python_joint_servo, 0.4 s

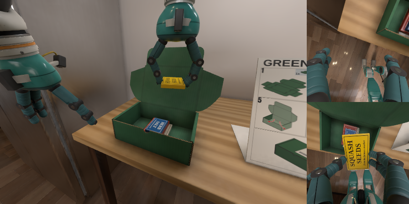R joints 103 33 -75 82 -85 89 -19, 490 1 215, 5 0 -100, -1 -100 0, 52, tips 0 -36 145, 12 33 147, -12 33 146. L joints 62 79 -54 129 -106 81 -24, 402 267 129, 23 0 -97, 1 -100 0, 126, tips 0 75 145, 12 -74 146, -12 -74 146. Torso joints 480. Base. Head 8 23. Camera 200 13 271, 91 13 -39, 14 -99 0
right.servo_j([1.798, 0.578, -1.311, 1.430, -1.476, 1.561, -0.336])
right.gripper.move(0.052)
right.move_thumb(0.000, -0.036, 0.145)
right.move_index(0.012, 0.033, 0.147)
right.move_middle(-0.012, 0.033, 0.146)
left.servo_j([1.078, 1.376, -0.944, 2.248, -1.851, 1.419, -0.427])
left.gripper.move(0.126)
left.move_thumb(0.000, 0.075, 0.145)
left.move_index(0.012, -0.074, 0.146)
left.move_middle(-0.012, -0.074, 0.146)
torso.move(0.480)
base.move(0.000, 0.000, 0.000)
head.move(0.139, 0.401)

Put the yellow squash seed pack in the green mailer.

right.servo_j([1.797, 0.578, -1.311, 1.429, -1.476, 1.562, -0.337])
right.gripper.move(0.037)
right.move_thumb(0.000, -0.017, 0.141)
right.move_index(0.012, 0.016, 0.144)
right.move_middle(-0.012, 0.020, 0.144)
left.servo_j([1.078, 1.375, -0.944, 2.248, -1.851, 1.419, -0.427])
base.move(0.008, 0.065, -0.091)
head.move(0.137, 0.401)
